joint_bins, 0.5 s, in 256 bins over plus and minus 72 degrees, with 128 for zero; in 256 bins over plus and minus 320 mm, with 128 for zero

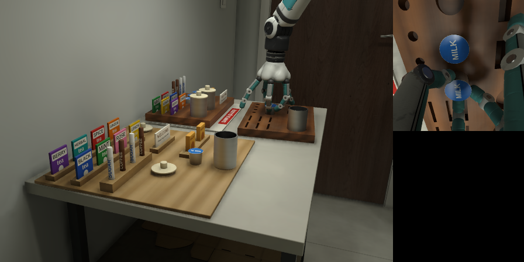R joints 41 51 88 1 40 -168, 511 -387 852, 2 1 -100, -58 81 0, 27, tips 0 -21 147, 96 -31 143, 13 18 146, -13 18 147, -89 -29 145. Torso joints 731. Base. Camera 329 819 1174, 33 -89 -33, -94 -35 1

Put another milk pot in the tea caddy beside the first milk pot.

128 130 127 128 127 128 20 128 128 127 128 128 128 128 128 128 128 128 128 128 128 128 128 128 128 128
